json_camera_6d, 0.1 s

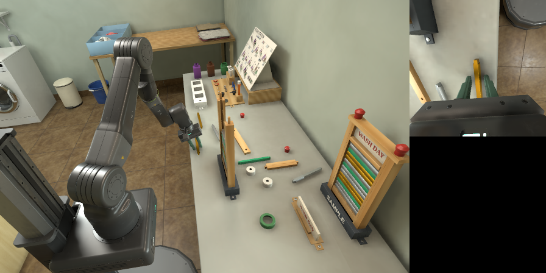R -40 50 1230, 35 71 61, -93 35 12, 28. Base. Camera 814, -9 -78 -62
{"arm": {"position": [-0.040, 0.050, 1.230], "rotation": [0.132, 0.607, -0.784, -0.929, 0.353, 0.116], "gripper": 0.028}, "base": [0.000, 0.000, 0.000]}

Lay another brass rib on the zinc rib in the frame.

{"arm": {"position": [-0.040, 0.050, 1.230], "rotation": [0.133, 0.608, -0.783, -0.928, 0.353, 0.117], "gripper": 0.000}, "base": [0.000, 0.000, 0.000]}
